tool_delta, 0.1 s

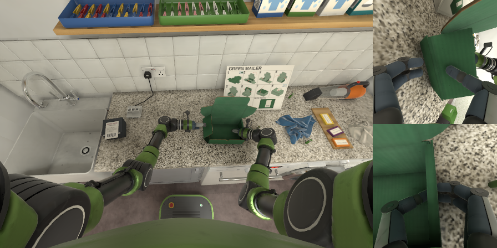R 350 882 470, 2 79 62, 100 -1 -2, 5, tips 0 -11 129, 12 11 130, -12 11 130. L 99 821 462, 78 57 26, 63 -71 -32, 40, tips 0 29 129, 12 -28 130, -12 -28 131. Base. Head 0 60. Camera 895, 0 86 50, 100 0 0

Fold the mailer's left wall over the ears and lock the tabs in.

R492498509500504500495t500504497i500498499m500497499 L501521524497500500501t500500500i500501500m500500500 B500500500
